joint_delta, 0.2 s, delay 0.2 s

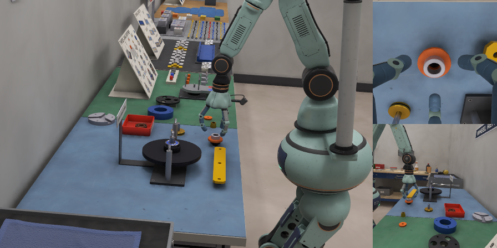R joints 5 16 135 2 22 -67, 327 -28 927, 1 0 -100, 49 87 1, 68, tips 0 -42 146, 36 21 146, -36 21 146. Torso joints 301. Base. Camera 353 1841 1648, 4 -93 -36, -100 -7 6

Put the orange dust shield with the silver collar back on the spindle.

R501553500506446493501t500500501i500500500m500500500
